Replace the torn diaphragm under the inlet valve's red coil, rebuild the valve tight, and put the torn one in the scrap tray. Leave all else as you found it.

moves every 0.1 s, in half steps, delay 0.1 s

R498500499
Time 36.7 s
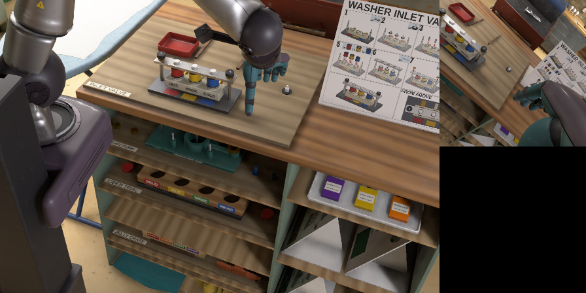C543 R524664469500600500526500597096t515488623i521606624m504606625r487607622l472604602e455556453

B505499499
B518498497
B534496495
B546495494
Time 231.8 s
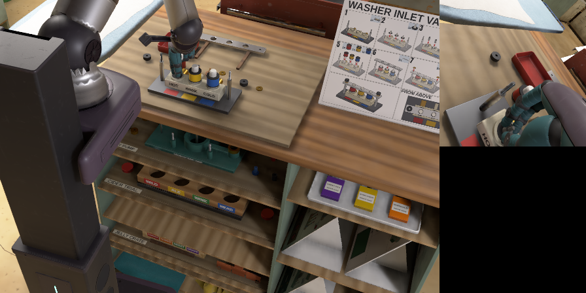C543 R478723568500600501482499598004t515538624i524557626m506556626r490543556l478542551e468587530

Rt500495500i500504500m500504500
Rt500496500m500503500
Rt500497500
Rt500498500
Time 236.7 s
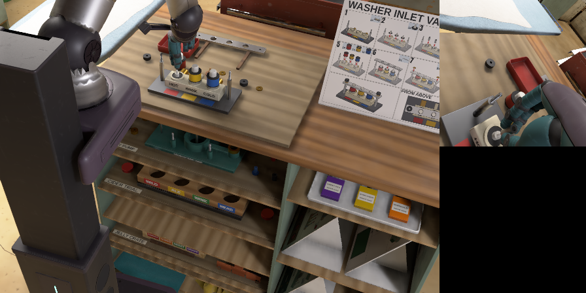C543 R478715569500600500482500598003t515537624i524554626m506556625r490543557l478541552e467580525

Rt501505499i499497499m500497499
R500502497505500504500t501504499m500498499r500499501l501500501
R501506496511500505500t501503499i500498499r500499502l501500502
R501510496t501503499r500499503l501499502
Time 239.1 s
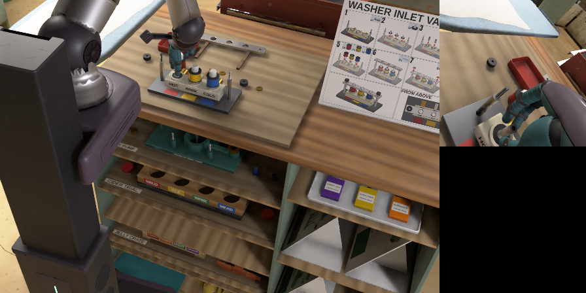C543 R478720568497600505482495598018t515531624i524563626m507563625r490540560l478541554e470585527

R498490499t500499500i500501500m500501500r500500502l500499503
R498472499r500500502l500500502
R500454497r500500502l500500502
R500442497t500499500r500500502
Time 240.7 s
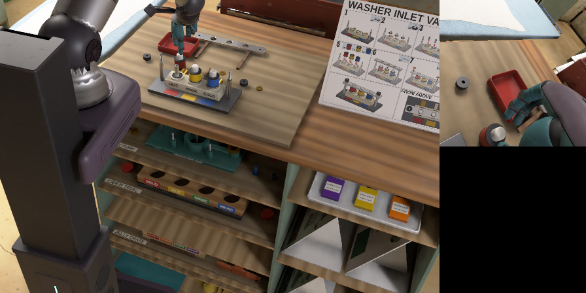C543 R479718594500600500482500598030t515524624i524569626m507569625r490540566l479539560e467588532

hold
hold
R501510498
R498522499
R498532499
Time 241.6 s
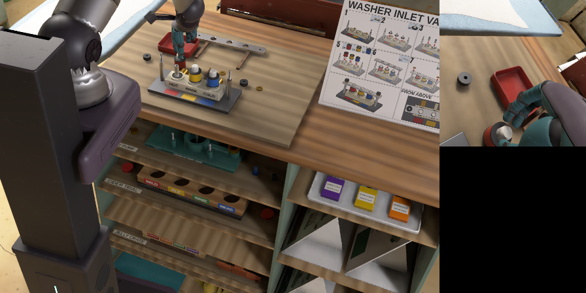C543 R478724594500600500482500598020t515529624i524564626m507564625r490540566l479539560e468593535

Rt500504500i500494500m500495500
Rt500504500i500494500m500495500
Rt500499500i500493500m500495500
Rt500504499i499497499m500498499
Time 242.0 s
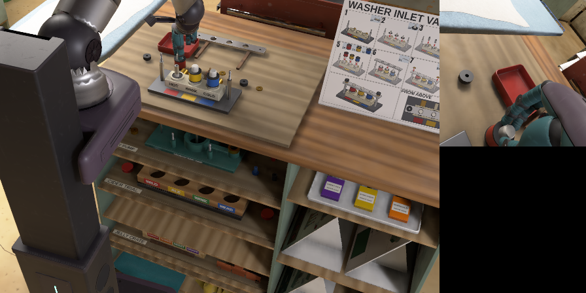C543 R478725594500600500482500598013t515531625i524558626m507560626r490540566l479539560e468594535

Rt501513496i498495497m499495497r500501498l500500498
Rt502521493i498493496m499493496r500500497
Rt502521493i498491496l501500497
Ri498490496m500492496r500500497
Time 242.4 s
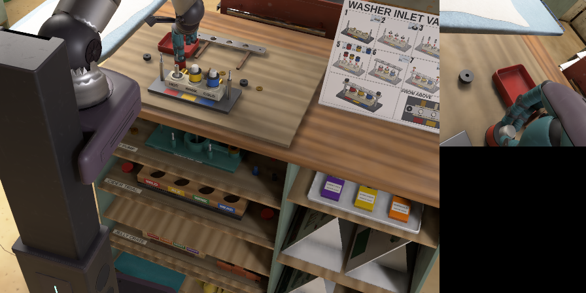C543 R478725594500600500482500598011t515533624i524558625m506559625r490540563l479539557e468594535

R501494498r500500497l501501497
R501488496
R501466486r500500497l500500498
R500444470l500500498
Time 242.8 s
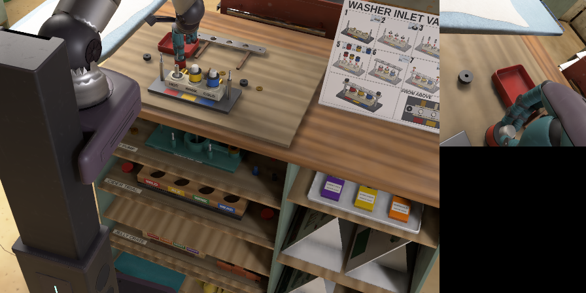C543 R478724594500600500482500598011t515533624i524557625m506559625r490540560l479540554e468593534

R498422449
R498410429r500501498l500501498
R497410416
R496416410
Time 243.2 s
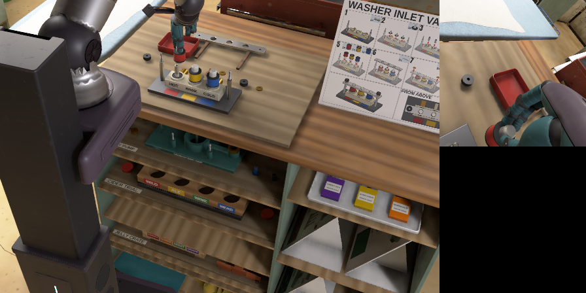C543 R478713587500600501482499598011t515533624i524557625m506559625r490541558l479540552e467584529

R497436416r500501499l500501499
R497456426
R498480439
R499498450r499501499
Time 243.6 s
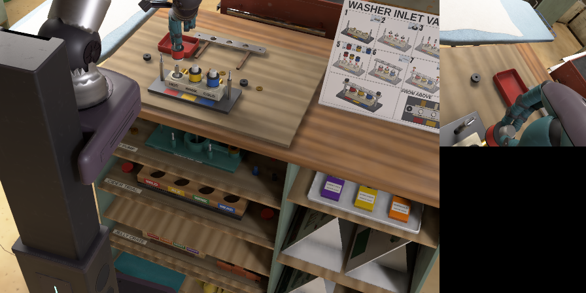C543 R478703573500600501482499598011t515533624i524557625m506559625r490542557l478542551e464572517

R500504466
hold
hold
hold
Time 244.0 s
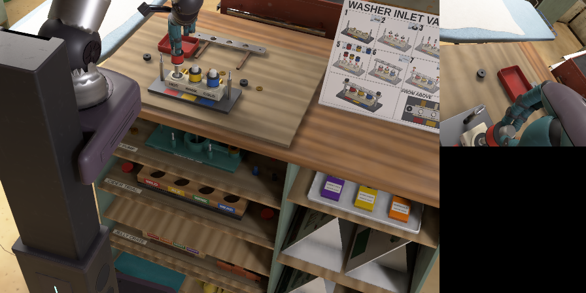C543 R478703569500600500482500598011t515533624i524557625m506559625r490542556l478542551e464571516

hold
R498500496
R496502495
R495504496
R495506496
R497506498
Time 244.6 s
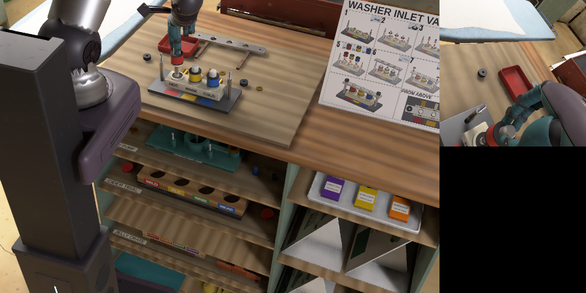C543 R478704569500600500482500598011t515533624i524557625m506559625r490542556l478542551e464571516

R500506497
R500504497
hold
R500504497
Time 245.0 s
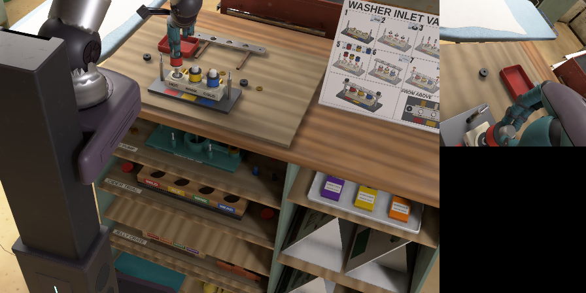C543 R478705569500600500482500598011t515533624i524557625m506559625r490542556l478542551e465572517

R500506497
R500510497
R501512498
R500512497
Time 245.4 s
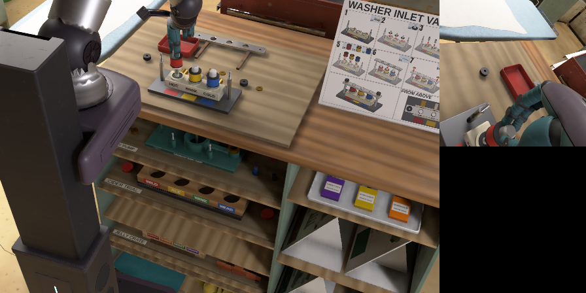C543 R477706569500600500482500598011t515533624i524557625m506559625r490542556l478542551e465573518

R500512497
R498512499
R500512500
R501512498
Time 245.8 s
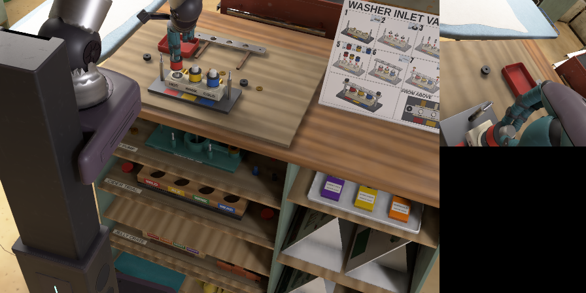C543 R477708569500600500482500598011t515533624i524557625m506559625r490542556l478542551e466574519

R501512498
R500512497
R500512497
R500512497
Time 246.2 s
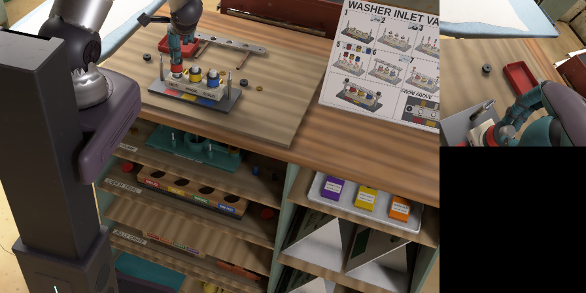C543 R478710569500600500482500598011t515533624i524557625m506559625r490542556l478542551e466576521

R501512498
R501514498
R501514498
R501512498
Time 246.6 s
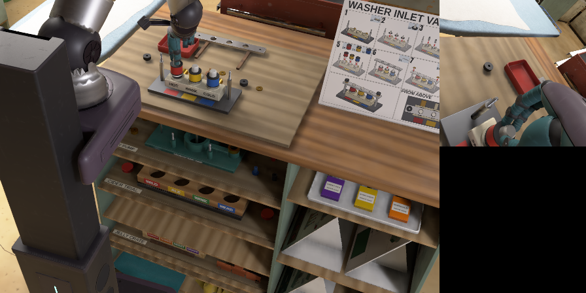C543 R478713569500600500482500598011t515533624i524557625m506559625r490542556l478542551e467578523

hold
R500504497
hold
R500498497
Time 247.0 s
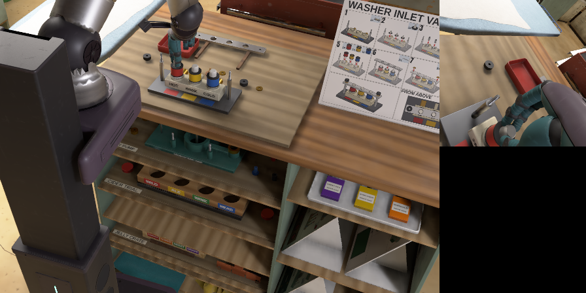C543 R478714569500600500482500598010t515533624i524557625m506559625r490542556l478542551e468579523

hold
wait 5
R501498498
R503498500
hold
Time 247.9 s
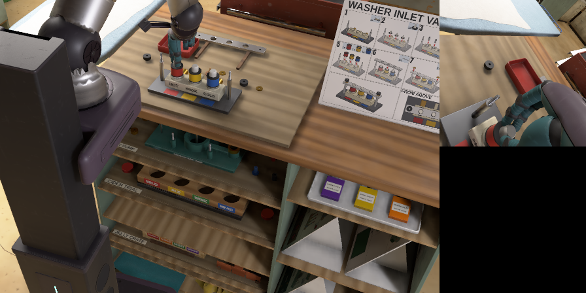C543 R478714569500600500482500598011t515533624i524557625m506559625r490542556l478542551e468579523

hold
R501500498
R500502497
R497502498
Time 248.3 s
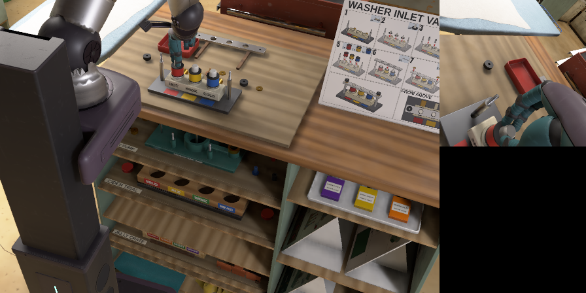C543 R478714569500600500482500598011t515533624i524557625m506559625r490542556l478542551e468579523

R495502496
hold
hold
hold
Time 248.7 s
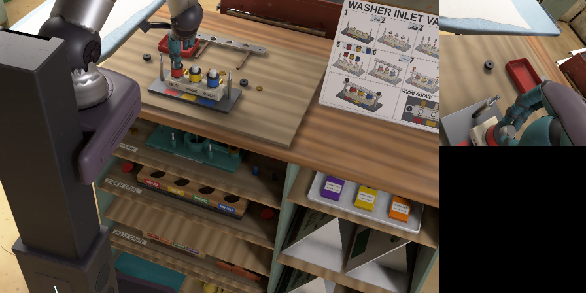C543 R478714569500600500482500598010t515533624i524557625m506559625r490542556l478542551e468579523

hold
Rt501511497i499495499m500496499
Rt500501500i500499500m500499500
Rt500498500i500502500m500502500
Rt500496500i500504500m500504500
Rt500496500i500504500m500504500
Rt500497500i500503500m500503500
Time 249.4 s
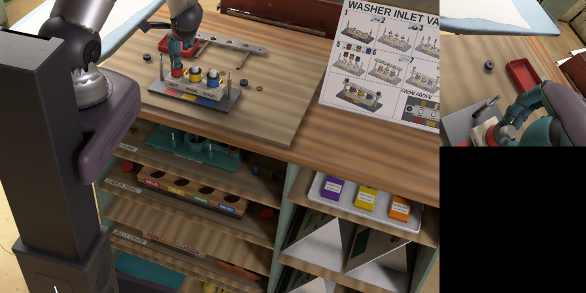C543 R478714569500600500482500598018t515529624i524561626m507563625r490542556l478542551e468579523

Rt500499500i500504500m500502500r500499502l500499502
Rm500502500r500498506l500499503
Rl500499503
Ri500501500l501499505
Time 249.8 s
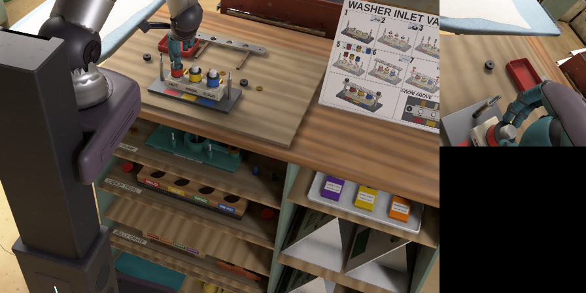C543 R478714569500600500482500598023t515528624i524565626m507565625r490540561l478541554e468579523

R501486498t500497500i500504500m500504500r500500502l501499504
R501460498r500500502l501499504
R505446506501504498500t500490500i500510500m500510500r500500502
R516450522500510500500t500490500i500509500m500509500r500500502
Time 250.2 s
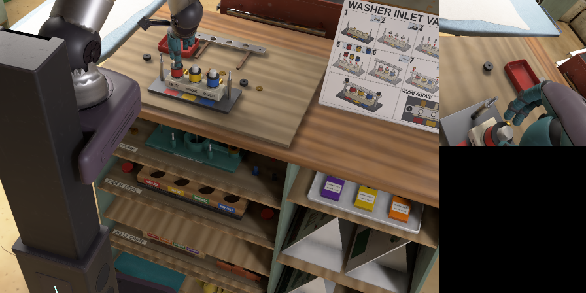C543 R478712569500600500482500598029t515525624i524569626m507569625r490540564l479539558e467578522

R531472545500516500500r500500502l500500501
R553502576500522500500
R568524600500528500500
R579536612500530500500
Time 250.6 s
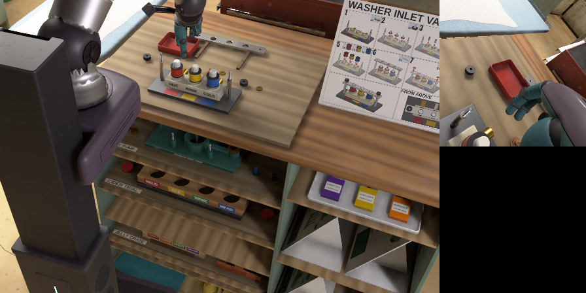C543 R483708577500600500491500600046t514516624i524577626m507577625r490540566l479539560e466575520

R582538618500532500500
R584540619501532498500
R584540622501534498500
R586542623501534498500
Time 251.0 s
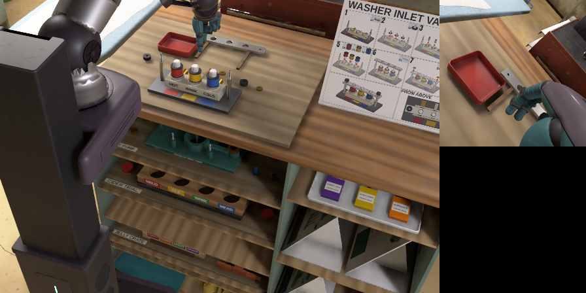C543 R497715598499600499510501600046t514516624i524577626m507577625r490540566l479539560e472589530

R588542624501534498500
R585540624501532498500
R576536616501530498500
R561530597501524498500
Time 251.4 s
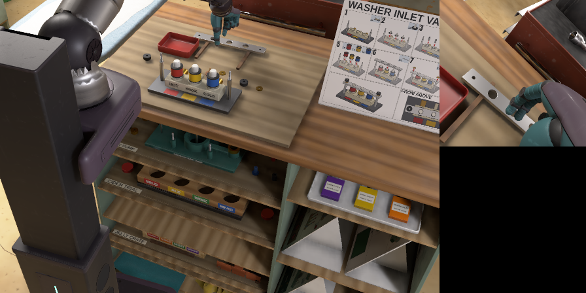C543 R511722617499600499528501596046t514516624i524577626m507577625r490540566l479539560e466607543

R541520570501518498500
R523512539
R510504517
hold
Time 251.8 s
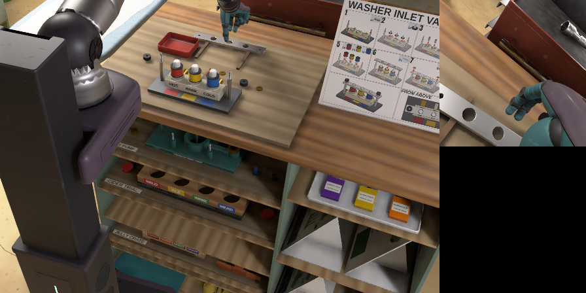C543 R516725626499600499535501594046t514516624i524577626m507577625r490540566l479539560e462619548

hold
R498500499501500498500
hold
R500498497
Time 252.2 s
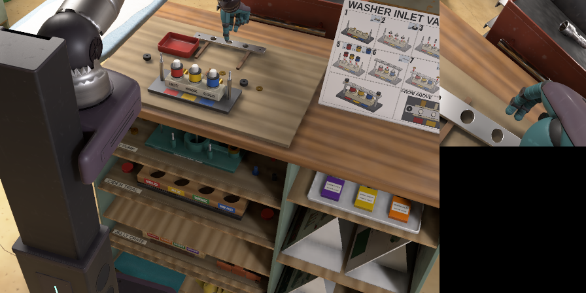C543 R516725626500600500535500594046t514516624i524577626m507577625r490540566l479539560e462620548

hold
R501504498
R501518498
R502530497
R501538496
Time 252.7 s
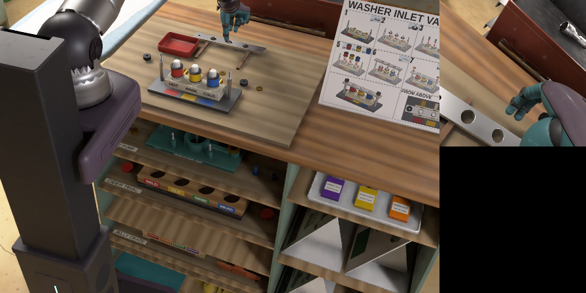C543 R516726626500600500535500594046t514516624i524577626m507577625r490540566l479539560e462620548

R501536496t501506500i500494500m500495500
R500530497
R500520497i500494500m500495500
Rt500504500i500494500m500495500
